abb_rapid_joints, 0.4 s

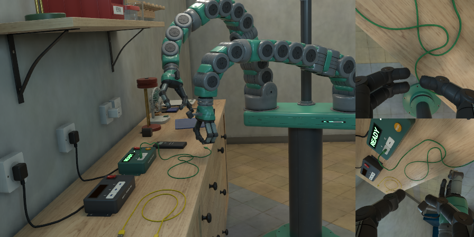R joints 35 9 -5 23 52 17 147, 689 -399 1003, 54 26 -80, -78 50 -36, 67, tips 0 -24 146, 12 96 134, -12 24 147. L joints -41 24 2 4 -1 29 93, 680 -289 857, 9 -7 -99, -57 -82 1, 13, tips 0 15 129, 12 -14 130, -12 -14 130. Camera 1986 240 1279, -88 -42 -22, -42 91 -8
T_ROB_R: MoveAbsJ [34.6,8.8,-4.8,23.0,52.3,16.8,147.3], vmax, fine, tool0;
T_ROB_R: g_MoveTo 67.1;
T_ROB_R: Set_thumb [0.0,-23.9,145.9];
T_ROB_R: Set_index [11.5,96.0,133.9];
T_ROB_R: Set_middle [-11.5,24.5,146.6];
T_ROB_L: MoveAbsJ [-41.0,24.1,1.7,3.8,-0.8,28.8,93.2], vmax, fine, tool0;
T_ROB_L: g_MoveTo 12.8;
T_ROB_L: Set_thumb [0.0,15.5,128.9];
T_ROB_L: Set_index [11.5,-14.5,130.4];
T_ROB_L: Set_middle [-11.5,-14.4,130.4];

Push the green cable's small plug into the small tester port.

T_ROB_R: MoveAbsJ [34.5,8.1,-4.2,23.8,53.8,16.2,151.1], vmax, fine, tool0;
T_ROB_R: Set_thumb [0.0,-23.7,145.9];
T_ROB_R: Set_index [11.5,96.0,133.8];
T_ROB_R: Set_middle [-11.5,24.9,146.1];
T_ROB_L: MoveAbsJ [-41.0,24.3,1.6,3.6,-1.1,28.8,93.3], vmax, fine, tool0;
T_ROB_L: g_MoveTo 12.9;
T_ROB_L: Set_thumb [0.0,15.6,128.7];
T_ROB_L: Set_index [11.5,-14.3,130.3];
T_ROB_L: Set_middle [-11.5,-14.6,130.2];
